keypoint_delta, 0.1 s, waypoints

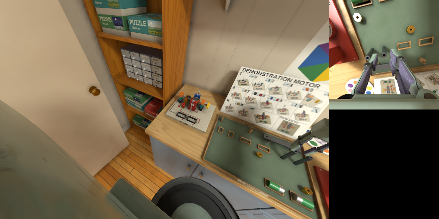R 579 447 201, -1 100 0, -73 0 68, 31. Base. Camera 562, 0 72 69, 100 0 0

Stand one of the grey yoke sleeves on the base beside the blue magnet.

R500501499500500503499500502 B500500500
